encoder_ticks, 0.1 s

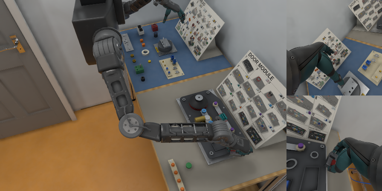R joints 11 58 -10 78 55 -48 12, 562 -579 81, 4 6 -100, 97 -26 2, 50, tips 15 14 125, 23 79 125, 6 79 125, -10 41 57. L joints 5 42 -2 142 41 -95 25, 417 252 254, 0 -1 -100, -98 20 0, 96, tips 15 12 123, 21 -106 124, 4 -106 125, -13 -107 122. Torso joints 467. Base. Camera 161 -1026 1097, 0 64 -77, 99 -10 -8
2178,2706,1936,2930,2673,1499,2187,50,15,14,125,23,79,125,6,79,125,-10,41,57,2110,2529,2030,3659,2511,962,2333,96,15,12,123,21,-106,124,4,-106,125,-13,-107,122,467,0,0,2048

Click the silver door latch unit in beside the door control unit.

2097,2741,1976,2979,2794,1530,2073,35,18,54,112,21,57,121,5,57,118,-10,41,57,2111,2529,2029,3659,2510,962,2334,96,15,12,123,21,-106,124,4,-106,125,-13,-107,122,467,0,0,2048
